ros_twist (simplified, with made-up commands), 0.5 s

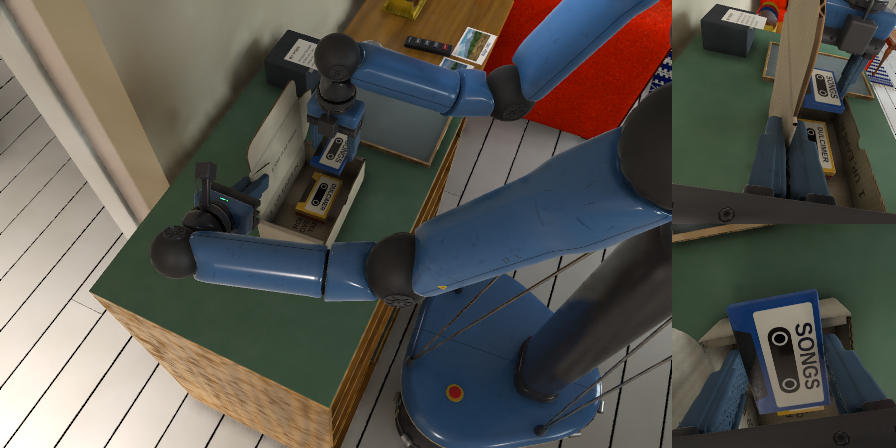R 503 -31 97, 2 1 -100, -100 3 -2, 63. L 582 136 156, -9 -92 -37, -100 9 3, 7. Base. Camera 261 594 903, 19 -49 -85, -93 -36 0

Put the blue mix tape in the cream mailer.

right_twist: {linear: {x: 0.005, y: 0.135, z: -0.005}, angular: {x: -0.02, y: 0.03, z: 0.01}}
right_gripper: {position: 0.060}
left_twist: {linear: {x: 0.000, y: 0.000, z: 0.000}, angular: {x: 0.00, y: 0.00, z: 0.00}}
left_gripper: {position: 0.000}
cmd_vel: {linear: {x: 0.000, y: 0.000}, angular: {z: 0.000}}
